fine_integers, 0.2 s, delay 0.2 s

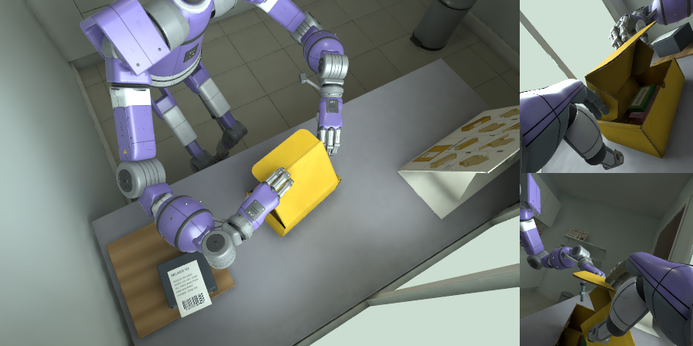R 510 -156 156, -15 73 -66, 15 68 72, 74, tips 15 4 125, 21 95 125, 4 91 125, -13 88 121. L 518 61 98, 26 -31 -91, -60 69 -41, 63, tips 15 -8 124, 21 -85 125, 4 -86 125, -13 -86 122. Base. Camera 689 -430 935, -26 32 -91, 74 67 3
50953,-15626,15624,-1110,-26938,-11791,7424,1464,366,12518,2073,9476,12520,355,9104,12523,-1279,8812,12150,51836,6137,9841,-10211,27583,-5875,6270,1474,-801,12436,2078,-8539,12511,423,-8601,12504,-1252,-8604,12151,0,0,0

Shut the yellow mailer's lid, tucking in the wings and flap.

50459,-15744,15442,-1517,-27263,-10908,7563,1574,136,12418,2074,9188,12528,355,9204,12523,-1283,8784,12150,52812,7462,10328,-9570,27672,-5387,7778,1474,99,12436,2177,-9738,12511,423,-9501,12504,-1252,-9504,12151,1,1,-3
